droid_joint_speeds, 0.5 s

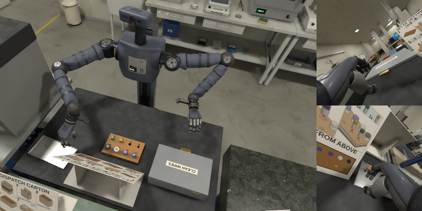R joints 84 42 -93 88 -129 68 -108, 655 -230 904, 0 0 -100, 97 -26 0, 26, tips 14 26 125, 23 68 126, 6 67 125, -10 40 66, -21 39 59. L joints 39 109 -91 138 -54 -60 137, 397 439 957, 70 15 -70, -68 -15 -72, 50, tips 15 -15 124, 21 -79 126, 4 -79 125, -12 -80 122, -27 -82 110. Torso joints 670. Base. Camera 1116 363 2005, -62 -12 -77, -27 96 6

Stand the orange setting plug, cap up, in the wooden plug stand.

[-0.03, -0.28, 0.04, -0.79, 0.19, -0.28, -0.44, 0.73, 0.000, 0.000, 0.000, 0.000, 0.000, 0.000, 0.000, 0.000, 0.000, 0.000, 0.000, 0.000, 0.000, 0.000, 0.000, 0.00, 0.00, 0.00, 0.00, 0.00, 0.00, 0.00, 0.48, 0.000, 0.000, 0.000, 0.000, 0.000, 0.000, 0.000, 0.000, 0.000, 0.000, 0.000, 0.000, 0.000, 0.000, 0.000, 0.000, 0.000, 0.000, 0.000]
